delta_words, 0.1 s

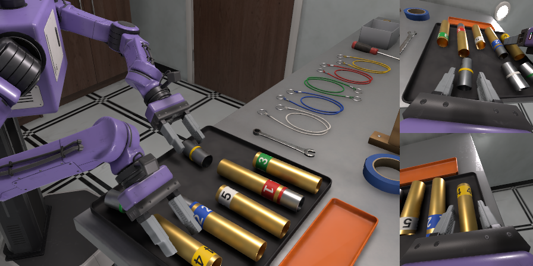R -35 513 433, 58 63 -51, -66 0 -75, 53. L -27 509 715, 56 49 -67, -76 -1 -65, 52. Camera 553, 0 56 83, 100 0 0

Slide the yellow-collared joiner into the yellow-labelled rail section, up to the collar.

R right 1 down 8 tipaway 0 L right 1 down 8 near 1
